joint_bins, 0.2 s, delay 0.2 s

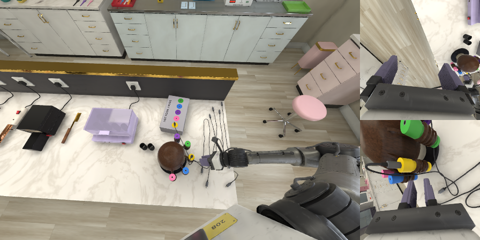R joints -10 65 -48 136 25 -26 -121, 238 -179 149, 36 67 -65, 27 -74 -62, 20. L joints 32 113 -27 128 109 -84 51, 300 470 479, 0 0 -100, 42 -91 0, 94. Torso joints 572. Base. Head -26 64. Camera 216 -27 821, 40 -19 -90, -44 -90 0

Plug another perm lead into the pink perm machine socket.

132 112 129 130 132 76 158 53 128 128 128 128 128 128 128 255 128 128 128 128 128 128
